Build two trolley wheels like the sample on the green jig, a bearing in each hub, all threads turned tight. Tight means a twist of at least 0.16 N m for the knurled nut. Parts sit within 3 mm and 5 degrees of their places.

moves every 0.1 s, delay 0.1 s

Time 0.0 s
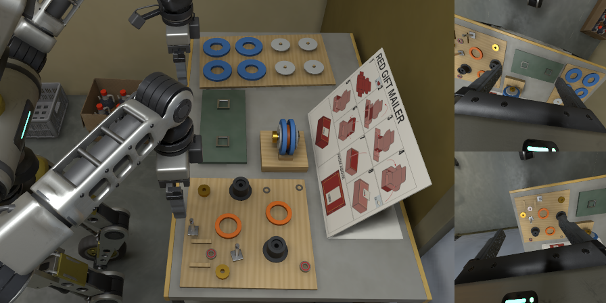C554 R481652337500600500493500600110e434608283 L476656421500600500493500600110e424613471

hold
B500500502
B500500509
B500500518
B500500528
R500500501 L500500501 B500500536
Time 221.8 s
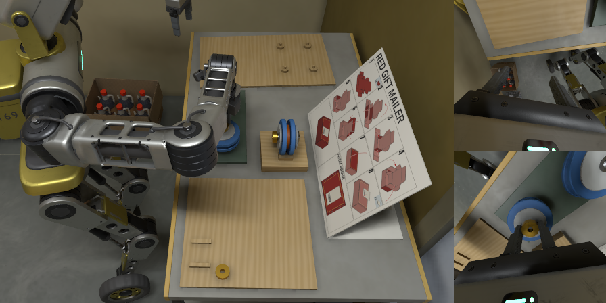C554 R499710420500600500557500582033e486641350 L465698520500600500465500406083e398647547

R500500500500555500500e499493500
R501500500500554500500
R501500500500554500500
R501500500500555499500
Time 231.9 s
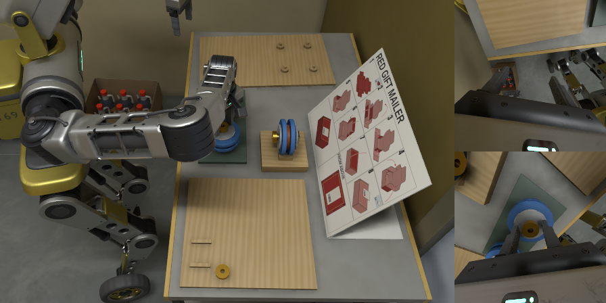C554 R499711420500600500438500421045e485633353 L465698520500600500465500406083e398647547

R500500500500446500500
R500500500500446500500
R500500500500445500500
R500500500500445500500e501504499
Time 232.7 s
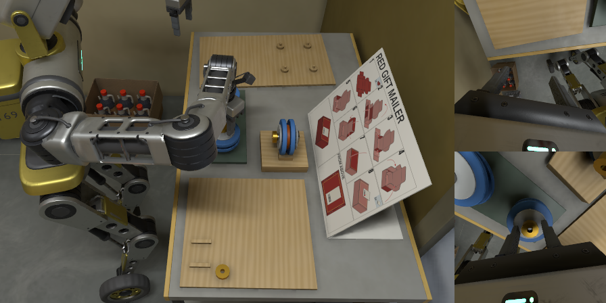C554 R499711420500600500581500442045e486638351 L465698520500600500465500406083e398647547

R500500500501446500500
R500500500500446500500
R500500500500446500500
R500500500500445500500
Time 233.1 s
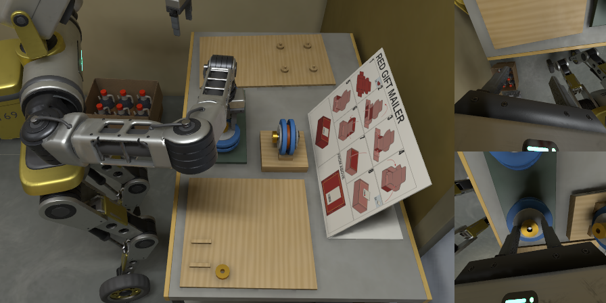C554 R499711420500600500598500518045e486640351 L465698520500600500465500406083e398647547

R500500500500445500500
R500500500500446500500e500501500
R500500500500446500500
R500500500500445500500
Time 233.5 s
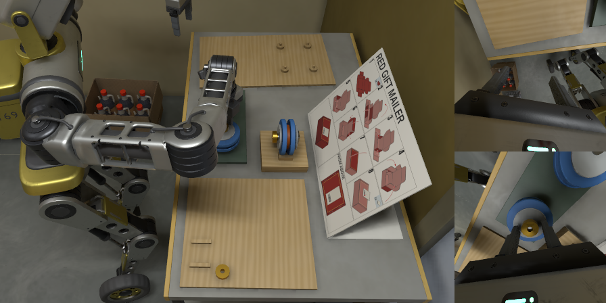C554 R499711420500600500555500583045e486642350 L465698520500600500465500406083e398647547

R500500500500445500500
R500500500500446500500
R500500500500446500500e500501500
R500500500500449500500
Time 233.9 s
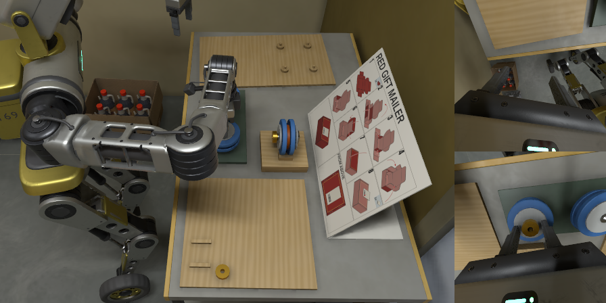C554 R499711420500600500478500598045e486644350 L465698520500600500465500406083e398647547

R500500500500467500500
hold
hold
R500500500500500500482
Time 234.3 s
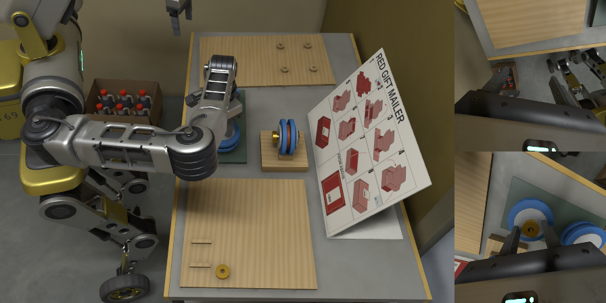C554 R499711420500600500442500582045e486644350 L465698520500600500465500406083e398647547

hold
hold
hold
R500501500500504500492
R500501500500523500500
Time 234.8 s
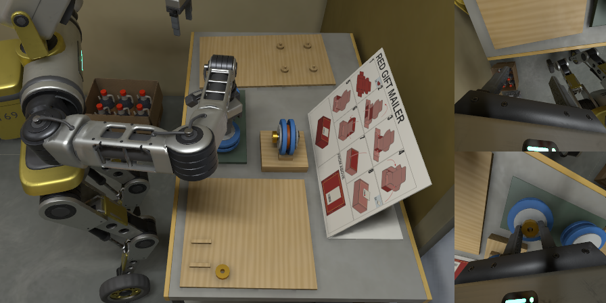C554 R499711420500600500442500582033e486644350 L465698520500600500465500406083e398647547

R500501500500542500500
R500501500500552500500e500496502
R500501500500554500500
R500501500500554500500
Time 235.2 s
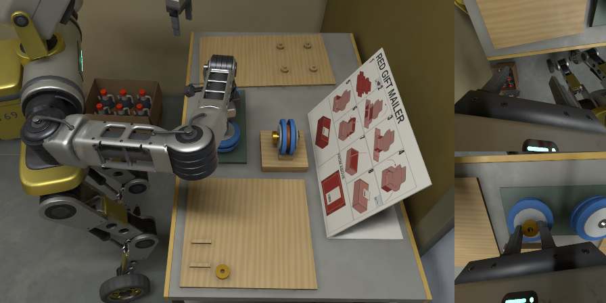C554 R499711420500600500490500600033e486643350 L465698520500600500465500406083e398647547

R500500500500554500500
R500500500500554500500e499494500
R500501500500554500500
R501501500500554500500
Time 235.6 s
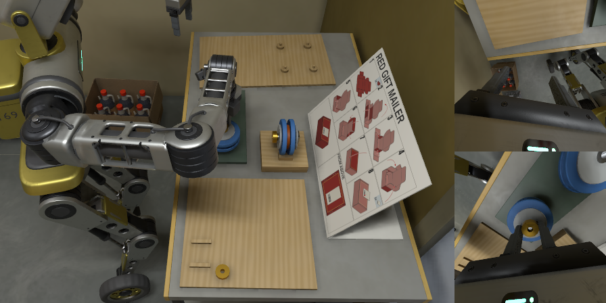C554 R499711420500600500564500577033e486642350 L465698520500600500465500406083e398647547

R501500500500554500500
R501500500500555500500
R501501500500555499500e499493501
R501501500500554499500
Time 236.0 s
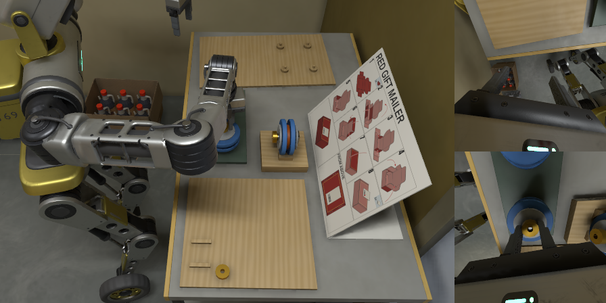C554 R499711420499600500600501507033e486641351 L465698520500600500465500406083e398647547

R501501500500554499500
R501500500500554500500
R501500500500554500500
R501500500500554499500e499493503
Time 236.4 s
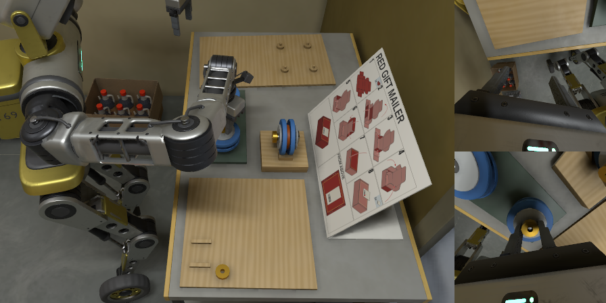C554 R499711420499600500575501434033e486638351 L465698520500600500465500406083e398647547

R501501500500554499500
R501500500500555499500
R501500500500555500500
R501500500500554500500e499493504
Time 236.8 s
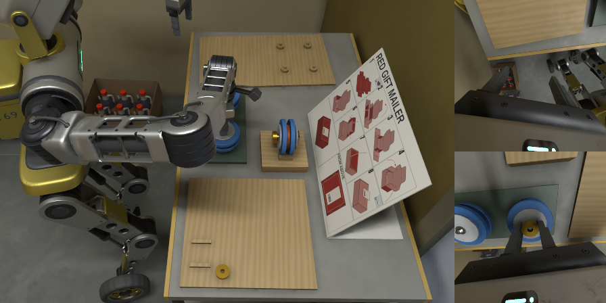C554 R499711420500600500504500400033e485636352 L465698520500600500465500406083e398647547

R501500500499554500500
R501501500499554500500
R501501500500555500500
R500500500500556500500
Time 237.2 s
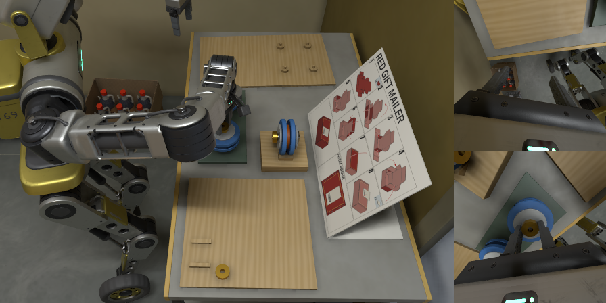C554 R499711420500600500432500426033e485634353 L465698520500600500465500406083e398647547

R500500501500552500500e498491504
R500500501500532499500
R501500500500513500500
hold
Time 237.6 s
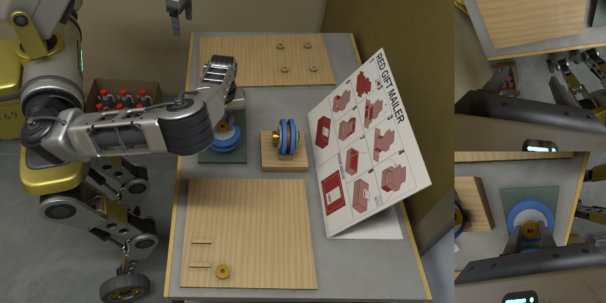C554 R499711420500600500401500484034e484631354 L465698520500600500465500406083e398647547

hold
R500500500500501499513
hold
R500500500
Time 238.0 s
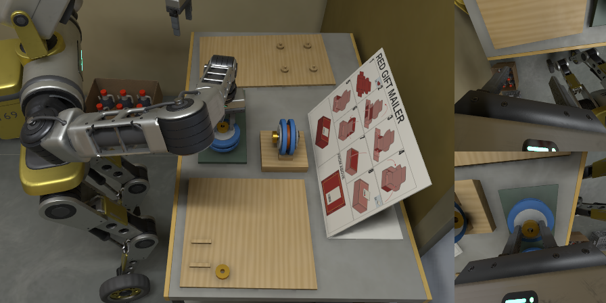C554 R499711420500600500401500487047e484631354 L465698520500600500465500406083e398647547

hold
R500499500
R500493500
R500486498500499500500
R500478487500493500500
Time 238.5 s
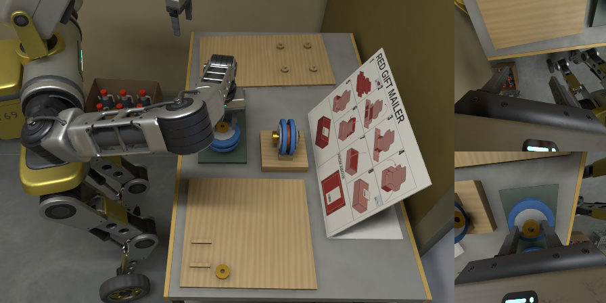C554 R499710420500600500401500487046e484630354 L465698520500600500465500406083e398647547

R500474473500487500500
R500480458500483500500
R500491448500481501500
R500499443500481501500
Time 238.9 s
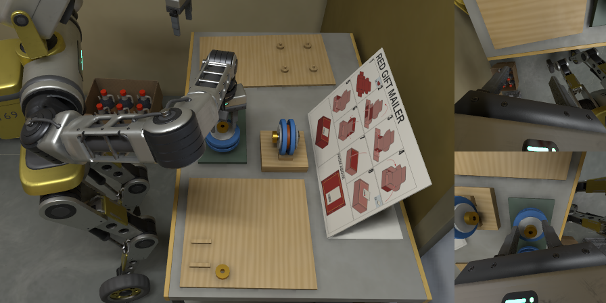C554 R499701409501600500404501471046e480627342 L465698520500600500465500406083e398647547

R500503443500481500500
R500505444499480500500e472513454
R500506444499480500500e470515459
R500507444499481500500e467519460
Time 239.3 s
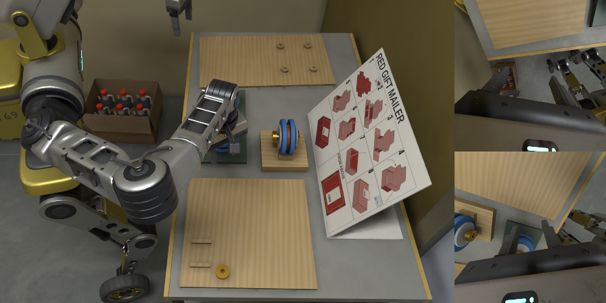C554 R499701385500600501417500445046e469633320 L465698520500600500465500406083e398647547

R500508443499481500500e465520464
R500509444500480500500e464524468
R501509446500480500500e466529473
R501510446499481500500
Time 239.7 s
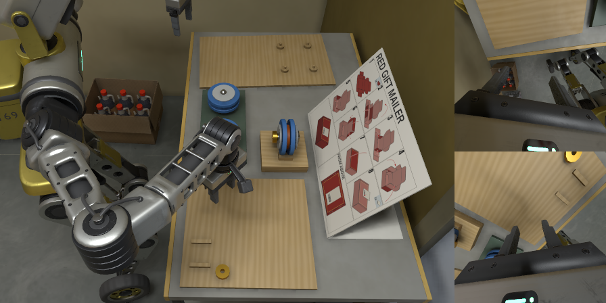C554 R499704361500600501436501423046e454642304 L465698520500600500465500406083e398647547

R500511447499482500500
R500513451499482500500
R500516454500483500500
R500521458500484500500
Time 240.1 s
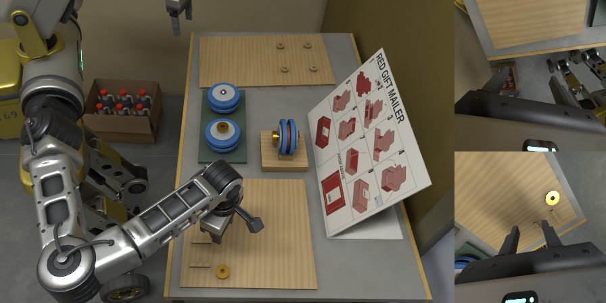C554 R500709338500600500459500409046e441652297 L465698520500600500465500406083e398646547

R500524465500485499500
R501522479499488499500
R501516491499493500500
R501508498499497500500
